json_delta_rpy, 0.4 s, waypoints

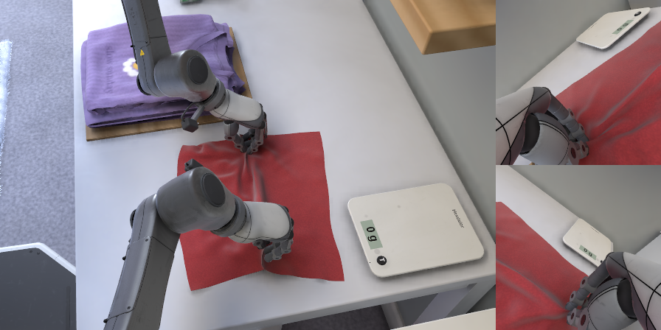R 680 -131 56, 3 1 -100, 100 -2 3, 0, tips 18 45 133, 25 57 136, 4 54 135, -11 52 132. L 691 118 17, 1 0 -100, -99 10 -1, 0, tips 18 -49 132, 23 -60 135, 7 -56 134, -11 -54 131. Base. Camera 559 -537 868, 12 58 -81, 98 -19 2

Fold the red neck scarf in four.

{"right": {"position": {"x": -4.2, "y": 0.3, "z": 8.0}, "rotation": {"roll": -0.1, "pitch": 0.5, "yaw": -0.2}, "thumb": {"thumb_x": 5.0, "thumb_y": 36.9, "thumb_z": -21.0}, "index": {"index_x": -5.9, "index_y": -24.8, "index_z": -12.4}, "middle": {"middle_x": 0.9, "middle_y": -10.7, "middle_z": -6.5}, "ring": {"ring_x": 0.0, "ring_y": -0.1, "ring_z": 0.0}}, "left": {"position": {"x": -1.0, "y": 0.3, "z": 21.8}, "rotation": {"roll": 0.2, "pitch": 0.7, "yaw": 0.0}, "thumb": {"thumb_x": 3.9, "thumb_y": -31.3, "thumb_z": -18.3}, "index": {"index_x": -2.0, "index_y": 22.3, "index_z": -10.6}, "middle": {"middle_x": -0.6, "middle_y": 9.2, "middle_z": -4.5}, "ring": {"ring_x": 0.0, "ring_y": 0.1, "ring_z": 0.0}}}
